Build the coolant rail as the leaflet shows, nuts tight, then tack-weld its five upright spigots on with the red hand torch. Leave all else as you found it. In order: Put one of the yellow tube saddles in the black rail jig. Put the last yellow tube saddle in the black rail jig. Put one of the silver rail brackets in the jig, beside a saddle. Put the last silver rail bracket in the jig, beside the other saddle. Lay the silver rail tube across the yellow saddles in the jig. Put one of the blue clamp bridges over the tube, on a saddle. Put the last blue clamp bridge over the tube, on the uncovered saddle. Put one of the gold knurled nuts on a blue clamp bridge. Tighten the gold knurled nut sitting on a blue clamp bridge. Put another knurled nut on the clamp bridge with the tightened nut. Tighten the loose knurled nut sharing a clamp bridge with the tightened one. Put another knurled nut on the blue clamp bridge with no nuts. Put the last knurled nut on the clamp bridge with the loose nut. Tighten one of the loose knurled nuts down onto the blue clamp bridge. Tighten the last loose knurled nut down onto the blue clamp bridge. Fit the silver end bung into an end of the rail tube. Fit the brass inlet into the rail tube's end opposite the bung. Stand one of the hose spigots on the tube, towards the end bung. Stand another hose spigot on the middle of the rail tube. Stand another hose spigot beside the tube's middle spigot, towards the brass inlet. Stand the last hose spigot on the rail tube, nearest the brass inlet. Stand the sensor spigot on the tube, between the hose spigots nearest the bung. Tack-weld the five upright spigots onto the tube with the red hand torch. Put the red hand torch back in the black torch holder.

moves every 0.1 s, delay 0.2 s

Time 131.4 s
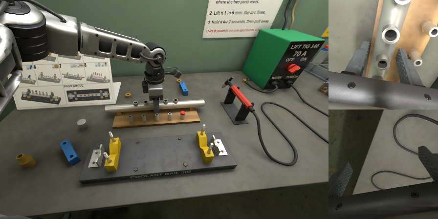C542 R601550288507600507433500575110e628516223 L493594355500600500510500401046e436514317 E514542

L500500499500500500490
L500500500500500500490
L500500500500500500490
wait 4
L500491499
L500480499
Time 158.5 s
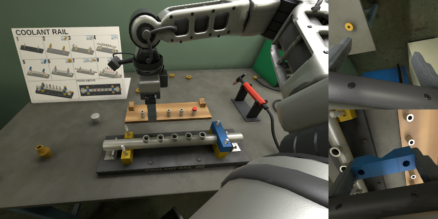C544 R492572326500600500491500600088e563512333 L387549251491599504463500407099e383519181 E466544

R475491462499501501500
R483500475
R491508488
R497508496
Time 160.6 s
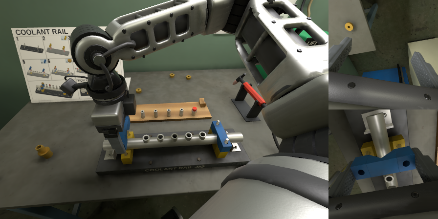C544 R474575304500600500493500600088e539509334 L387549251491600504463500407099e383519181 E466544

hold
R500506500
R500512500
R500514499
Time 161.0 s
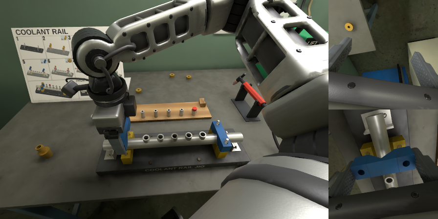C544 R474576304500600500493500600088e538508334 L387549251491600504463500407099e383519181 E466544

R500515500
R500518500
R501521500
R501521500
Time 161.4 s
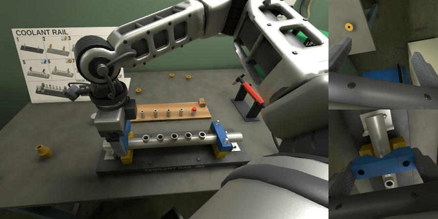C544 R474578304500600500493500600088e537510335 L387549251491599504463500407099e383519181 E466544

R500516500
hold
hold
hold
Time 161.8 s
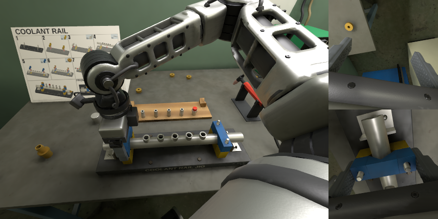C544 R474584304500600500493500600088e537513335 L387549251491600504463500407099e383519181 E466544

hold
hold
R500500500500500500511
hold
hold
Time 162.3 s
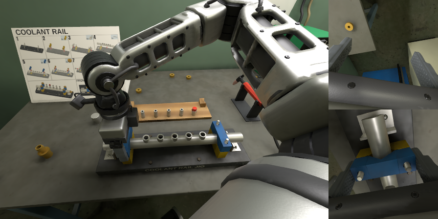C544 R474584304500600500493500600088e537513335 L387549251491599504463500407099e383519181 E466544

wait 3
E508505
E529518
E553532
E565538
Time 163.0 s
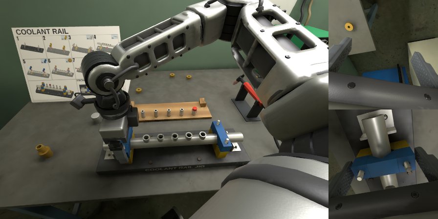C544 R474584304500600500493500600099e537513335 L387549251491600504463500407099e383519181 E466544

E553531
hold
hold
hold
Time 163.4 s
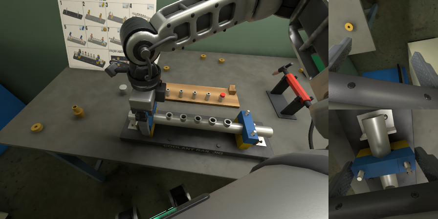C552 R492582310500600500517500599099e561510325 L395546279492600506442500419099e375516212 E480552

hold
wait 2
R500498500 L500501501500500500460
R500491500 L501507505500503500460
R502482501500498500500 L502514511499506499460
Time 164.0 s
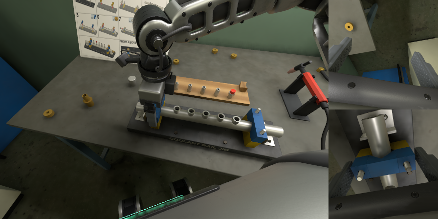C553 R496581310500600500521500598099e565509323 L398546284492600506438500421099e374515218 E483554

R513475506501491499500 L503524519498510499480
R526471511501482499500 L504532526498514499500
R537474514501474498500 L506538532498517499500
R544478516501469497500e543499484 L506543535498519498500
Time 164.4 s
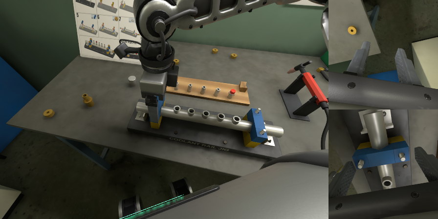C553 R498574312500600501515499599099e569506321 L398552289494600505431500427043e374516222 E483554

R546480518501467498500e544502480 L505544536498519498500
R546480518501467498500e542505478 L505544535498519498500
R546480519501467497500 L505540532498517499500
R545480519501467497500 L504535527499515499500
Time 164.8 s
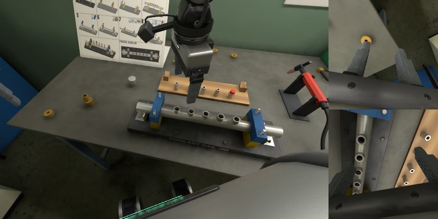C553 R517563319502600503471498596099e588506314 L401571304498600502414499449043e376519235 E483554

R545480518501467497500 L503526517500510499500
R545480518501467497500 L501518507500504500500
R543481517501469497500 L500509502
R539483516501472497500 L500503501
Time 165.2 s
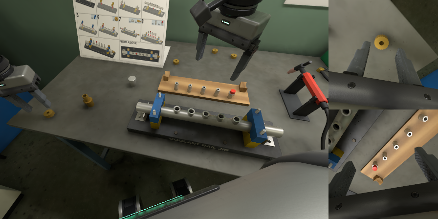C553 R537554327503600506428498569099e604511304 L402586315500600500405500469043e379524247 E483554

R529487513501479498500
R518491508501487499500
R509496504501493499500
hold
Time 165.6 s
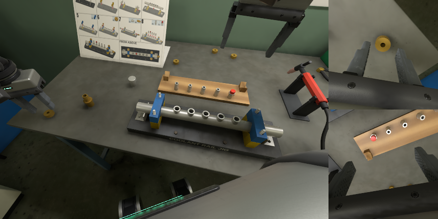C553 R553547333503600509406499534099e612515296 L402589316500600500405500469043e379525248 E483554

hold
hold
L501507500
L501514500e501501502
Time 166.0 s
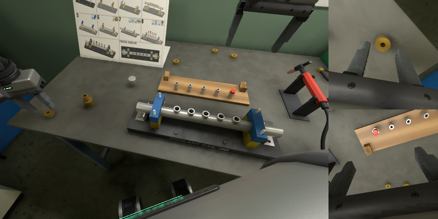C553 R556546334503599510404500528099e613515295 L403589316500600500405500469043e379525248 E483554

L500517500
L500514500
L500509500
hold
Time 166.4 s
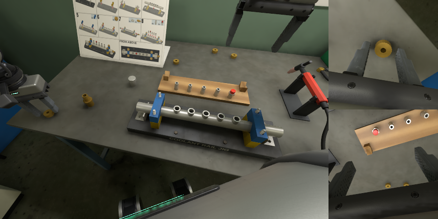C553 R556546334503599510404500528099e613515295 L403593316500600500405500469043e380525249 E483554

hold
L500500500500500499460
L500500500500500499460
L500500500500500500460
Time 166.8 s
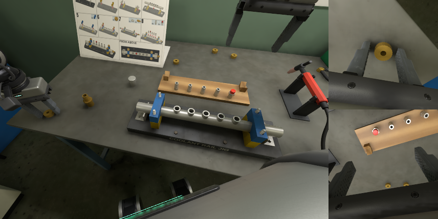C553 R556546334503599510404500528099e613515295 L403596316500600500405500469043e380526249 E483554

hold
hold
hold
L500491500
L502482500500498500500
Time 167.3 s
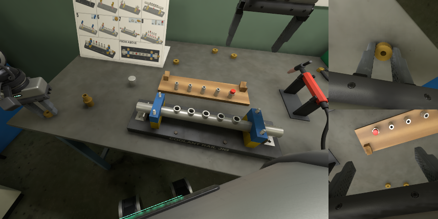C553 R556546334503599510404500528099e613515295 L403596316500600500405500469026e380526249 E483554

L509479498500489500500
L517481497500479500500
L522486497500472500500
L524491497500469500500
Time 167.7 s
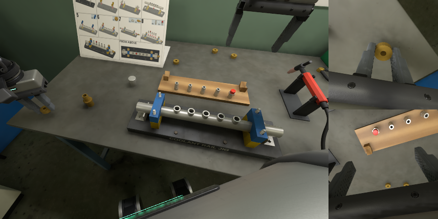C553 R556546334503599510404500528099e613515295 L405589315500600500409500458026e380524248 E483554

L525493497500468500500
L525493496500468500500
L525493496500468499500e505492508
L525493496500468499500
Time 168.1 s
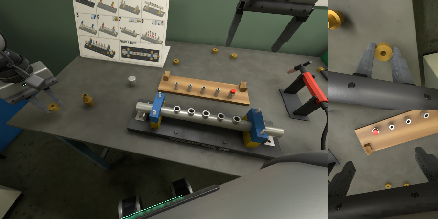C553 R556546334503599510404500528099e613515295 L416584314500600500438500421026e381522251 E483554

L525493497500468500500
L525493496500468500500
L525493496500468499500
L524493496500468499500
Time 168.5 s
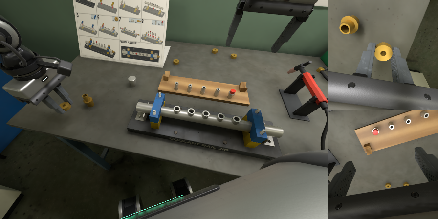C553 R556546334503599510404500528099e613515295 L427582312500600500483500401026e383519255 E483554

L524493497500467500500
L525493497500467500500e510490512
L525493496500468500500
L525493496500468500500
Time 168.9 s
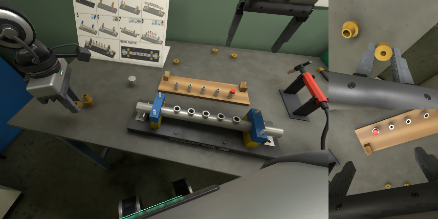C553 R556546334503599510404500528099e613515295 L438578311500600500533500405026e386517259 E483554

L525493496500468499500
L525493496500468499500
L524492496500468500500
L524492497500468500500
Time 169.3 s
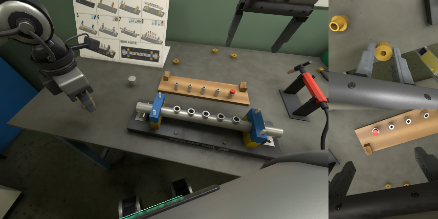C553 R556546334503599510404500528099e613515295 L450575309500600500573500432026e391514265 E483554

L525493497499468500500e516488512
L525493496499467500500
L525493496500467500500
L525493496501468500500
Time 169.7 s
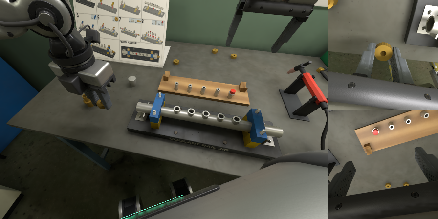C553 R556546334503599510404500528099e613515295 L461572307500600500597500475026e398509270 E483554

L525493496500468499500
L525493497500468499500
L524493497500468500500
L524493496500468500500e522485507
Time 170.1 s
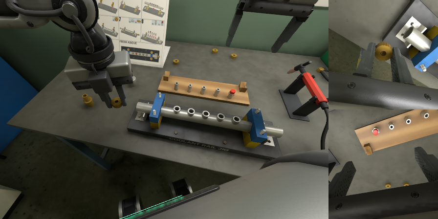C553 R556546334503599510404500528099e613515295 L472569306500600500597500524026e406505275 E483554

L525492496500468500500
L525493496500468500500
L525493496500468499500
L524493497500468499500
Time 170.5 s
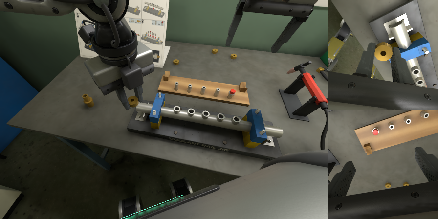C553 R556546334503599510404500528099e613515295 L483566304500600500574500567026e415499278 E483554

L522495497500470500500
L520497497500473500500
L514503497499482500500
L507509499500490500500
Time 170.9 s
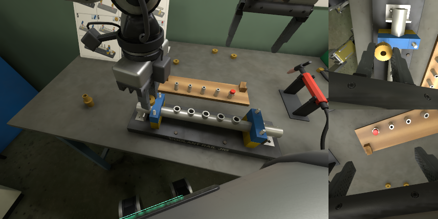C553 R556546334503599510404500528099e613515295 L492564303500600500540500592026e425494280 E483554

L503508500500495499500
hold
hold
hold
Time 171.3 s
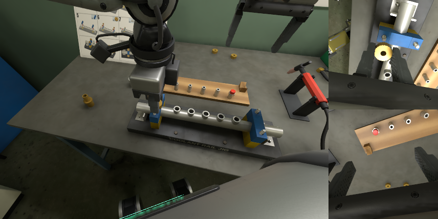C553 R556546334503599510404500528099e613515295 L496566302501600500521500598026e429493281 E483554

L499501500
L498503500
L498504500
L497504500
L497505501
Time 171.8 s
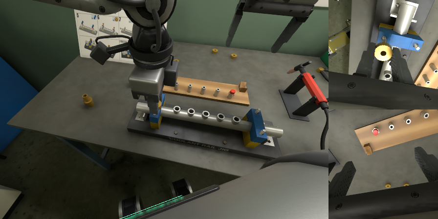C553 R556546334503599510404500528099e613515295 L496567302501600500521500598026e429494281 E483554

L498505501
L498505500500500501500
L499505500
L500505500
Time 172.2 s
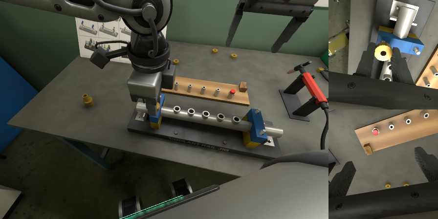C553 R556546334503599510404500528099e613515295 L495569302500600500521500598026e428494281 E483554

L500505500
L500505500
L500505500
L500504500
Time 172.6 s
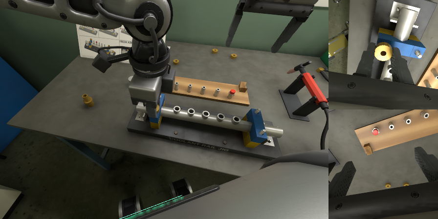C553 R556546334503599510404500528099e613515295 L495571302500600500521500598026e429495282 E483554

L500503500
hold
hold
L500501500500524500500
L500501500500547500500
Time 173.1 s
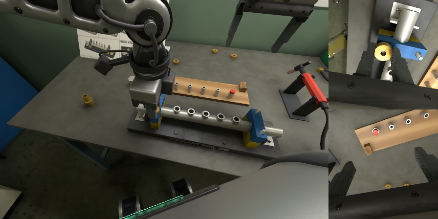C553 R556546334503599510404500528099e613516295 L494573303500600500521500598026e429496283 E483554

L500501500500554500500
L500501500500555500500
L500501500500556500500
L500501500500556500500
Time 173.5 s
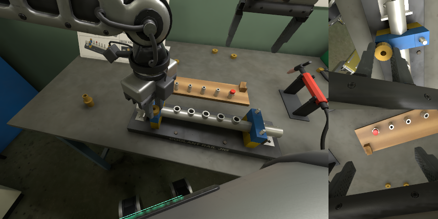C553 R556546334503599510404500528099e613515295 L494573302500600500569500572026e427500284 E483554

L500501500500556500500
L500501500500556500500
L500501500500556500500
L500501500500556500500
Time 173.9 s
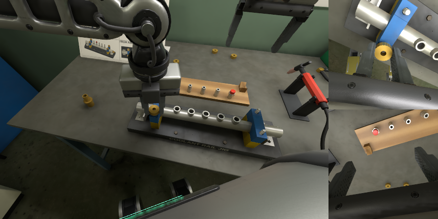C553 R556546334503599510404500528099e613515295 L494573302500600500600500496026e425505285 E483554

L501501500500556500500e500508502
L501502500500556500500
L501502500500556500500
L501502500500556500500
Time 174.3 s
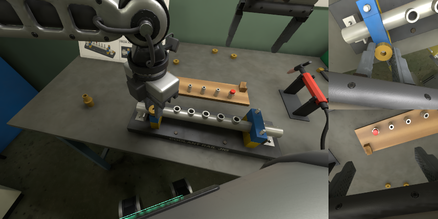C553 R556546334503599510404500528099e613515295 L494573302500600500563500422026e424510286 E483554

L501502500500556500500
L501502500500556500500
L501502499500556500500
L501502499500556500500
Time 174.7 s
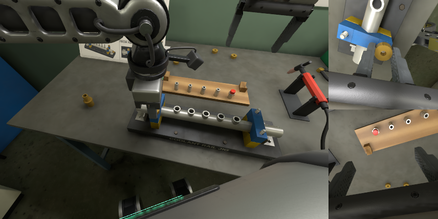C553 R556546334503599510404500528099e613515295 L494573303500600500483500401026e424513287 E483554

L501502499500556500500
L501502499500556500500e501504501
L501502499500556500500
L501502499500556500500
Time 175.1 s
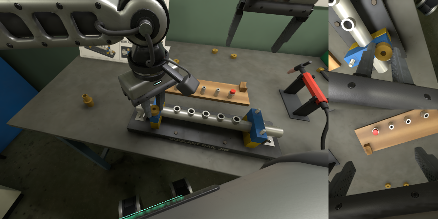C553 R556546334503599510404500528099e613515295 L494573303500600500415500447026e424517287 E483554

L500502499500556501500
L500502499500556501500
L500502499500556501500
L500502499500552501500
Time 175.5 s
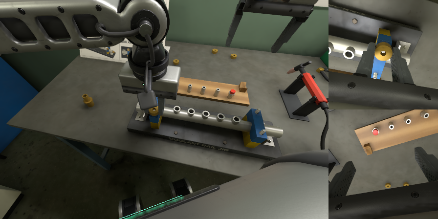C553 R556546334503599510404500528099e613515295 L494573303500600500402500519026e423519288 E483554

L500502499500532501500
L500502499500511501500
hold
L500502499500501500500
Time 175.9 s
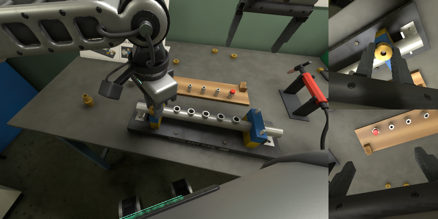C553 R556546334503599510404500528099e613515295 L495573303500600500442500582026e424521288 E483554

hold
L500500500500500500500
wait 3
L500500500500500500510
hold
hold
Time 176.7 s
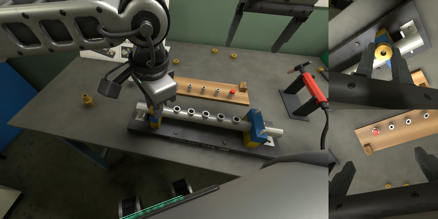C553 R556546334503599510404500528099e613515295 L495573303500600500446500584026e424521288 E483554

hold
L500500500500498500500
L500500500500481500500
L500501500500460500500
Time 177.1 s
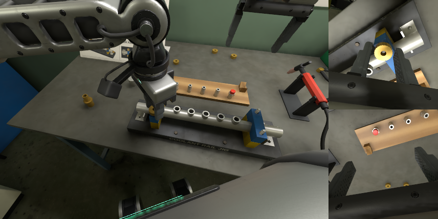C553 R556546334503599510404500528099e613515295 L495573303500600500446500584036e424521288 E483554

L500501499500448500500
L500500499500445500500
L500500500500445500500
L500500501500445500500
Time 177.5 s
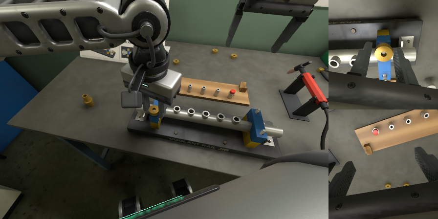C553 R556546334503599510404500528099e613515295 L494573302500600500411500546036e424520288 E483554

L500500500500445500500
L500500500500445500500
L500500500500445499500e498491498
L500500500500445499500
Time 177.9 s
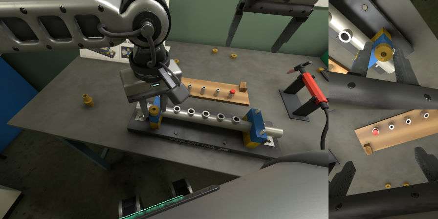C553 R556546334503599510404500528099e613515295 L494573302500600500411500455036e424518288 E483554

L499499500500445500500
L500500500500445500500
L500500500500445500500
L500500500500445500500
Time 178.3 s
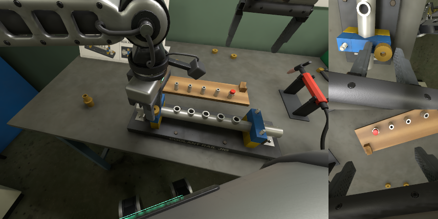C553 R556546334503599510404500528099e613515295 L494573302500600500475500403036e424515287 E483554

L500500500500445500500
L500500499500445500500
L500500500500445500500
L500500500500445500500e503489498
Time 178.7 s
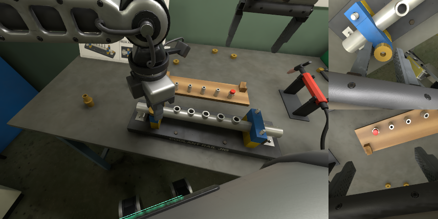C553 R556546334503599510404500528099e613515295 L494573302500600500556500417036e424512287 E483554

L500500500500445500500
L500500500500446500500
L500500500500446500500
L500500500500445500500
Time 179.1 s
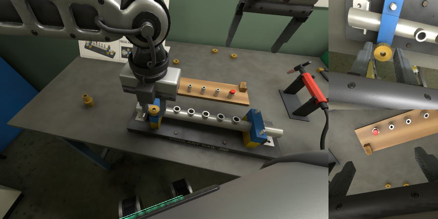C553 R556546334503599510404500528099e613515295 L494573302500600500599500487036e425508286 E483554

L500499500500445500500
L501500500500445500500
L501500500500445500500
L500500500500446500500e505485495
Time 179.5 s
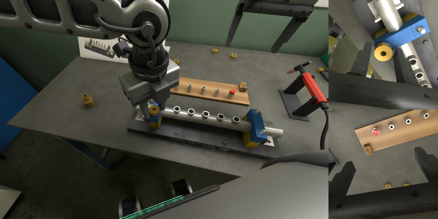C553 R556546334503599510404500528099e613516295 L494573302500600500576500565036e426504285 E483554

L500500500500464500500
L500500500500487500464
L500500500500498500500
hold
